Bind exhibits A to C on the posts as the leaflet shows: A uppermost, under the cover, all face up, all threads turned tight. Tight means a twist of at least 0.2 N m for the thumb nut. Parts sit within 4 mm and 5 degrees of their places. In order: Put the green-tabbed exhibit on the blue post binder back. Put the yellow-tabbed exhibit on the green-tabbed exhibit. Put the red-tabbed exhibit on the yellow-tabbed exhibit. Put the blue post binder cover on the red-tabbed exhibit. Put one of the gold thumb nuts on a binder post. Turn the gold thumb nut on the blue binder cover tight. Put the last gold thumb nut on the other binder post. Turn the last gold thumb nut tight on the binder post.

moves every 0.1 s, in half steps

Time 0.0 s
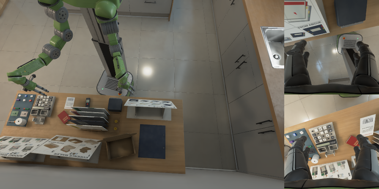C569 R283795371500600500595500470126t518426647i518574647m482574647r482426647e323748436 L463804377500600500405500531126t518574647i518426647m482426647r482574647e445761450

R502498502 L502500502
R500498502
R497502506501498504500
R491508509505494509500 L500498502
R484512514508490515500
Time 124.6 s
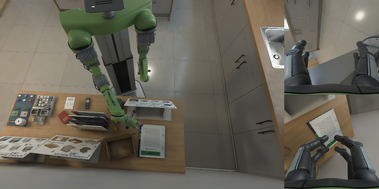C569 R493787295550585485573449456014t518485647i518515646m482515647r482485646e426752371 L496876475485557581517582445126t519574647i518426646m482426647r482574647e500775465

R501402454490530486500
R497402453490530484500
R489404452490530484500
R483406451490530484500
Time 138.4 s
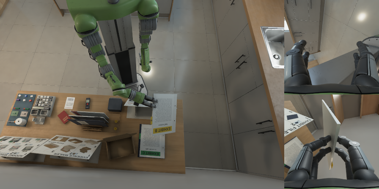C569 R520739324588540477535410474000t519494645i518508646m482508646r482493645e433755395 L500876504485557581517582445126t519574647i518426646m482426647r482574647e505775494

R489526509461496491500
R487536504461500493500
R484544500462504495500
R484540498468508498500
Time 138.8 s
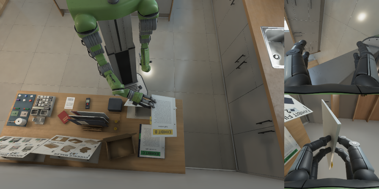C569 R518745325590531469531405497000t519494645i518509646m482508646r482493645e428764404 L500876504485557581517582445126t519574647i518426646m482426647r482574647e505775494

R486532496478508499500
R492518499488504498500
R496506501494502499500
hold
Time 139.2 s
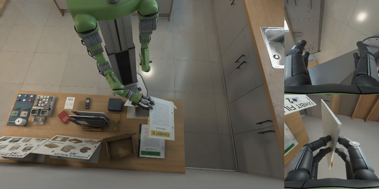C569 R515751324589526462532406509000t519494645i518509646m482508647r482493645e426767408 L500876504485557581517582445126t519574647i518426646m482426647r482574647e505775494

R500496502498500498500
hold
Rt500528482i500456463m500456465r500540470
R498496500498500498500
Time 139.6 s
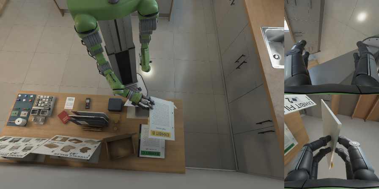C569 R516750324589526462531405509000t519494645i518509646m482508647r482493645e426768408 L500876504485557581517582445126t519574647i518426646m482426647r482574647e505775494

hold
R498498502 B503498500
R498498502498500498500 B513491500
B526482501
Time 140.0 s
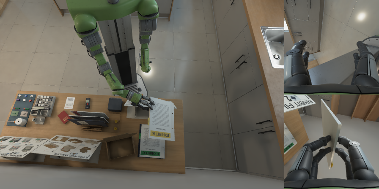C569 R515750323589525462531405509000t519494645i518509646m482508647r482493645e425768406 L500877502485558580517582445126t519574647i518426646m482426647r482574647e504775491

R495502489 B538475501
B544471501
B544470501
B538473501
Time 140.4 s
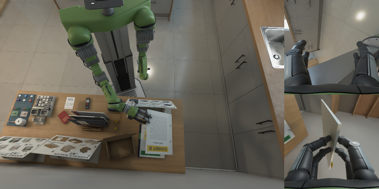C569 R509751297589525462531405508000t519494645i518509646m482508647r482493645e420768386 L494876478485557581517582446126t519574647i518426646m482426647r482574647e499775472

B528481501
B514491500
hold
Rt499527483r500539471
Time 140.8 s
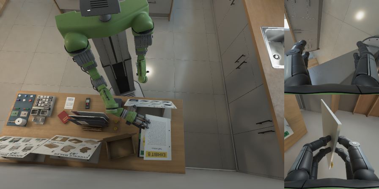C569 R507751292589525462531405509000t519494645i518509646m482508647r482493645e418768378 L492876472485557581517582446126t519574647i518426646m482426647r482574647e497775463

hold
hold
hold
hold
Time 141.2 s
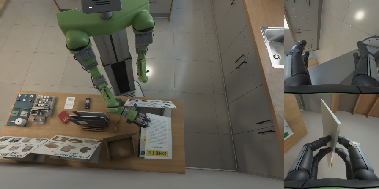C569 R508750293589525462531405509000t518494645i518508646m482508647r482493645e418768378 L492876473485557581517582445126t519574647i518426646m482426647r482574647e497775463

hold
hold
hold
Rt500527483i500456462m500456464
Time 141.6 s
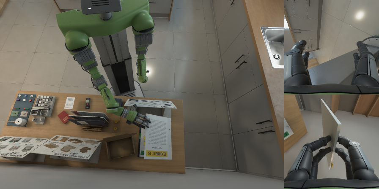C569 R508750293589525462531405509000t518494645i518508646m482508647r482493645e418768377 L492876473485557581517582445126t519574647i518426646m482426647r482574647e497775463

R500506502
R498528500
R498556500500500500500
R498584502
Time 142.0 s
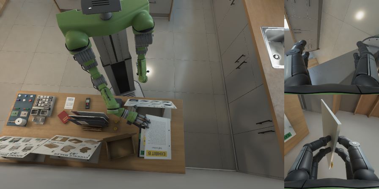C569 R508756293589526462531405509000t518494645i518508646m482508646r482493645e417769379 L492876473485557581517582445126t519574647i518426646m482426647r482574647e497775463

R499600504500502502500
R501606506
R501606506500500502500
R499608506500500502500
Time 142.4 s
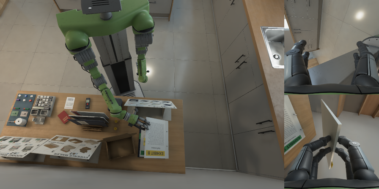C569 R509782294588528462534406508000t518494645i518508646m482508647r482493645e415774383 L492876473485557581517582445126t519574647i518426646m482426647r482574647e497775463

R499606504500502502500
R497602504
R498590502
R498580502t500526484i500455461r500539472
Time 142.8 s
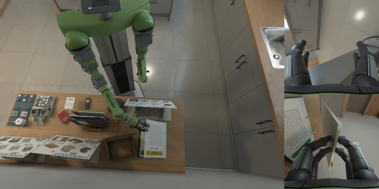C569 R509802294587529461535406507000t518494645i518508646m482508647r482493645e414777384 L492876473485557581517582445126t519574647i518426646m482426647r482574647e497775463

R498568502
R498552502
R498534502
R498514502
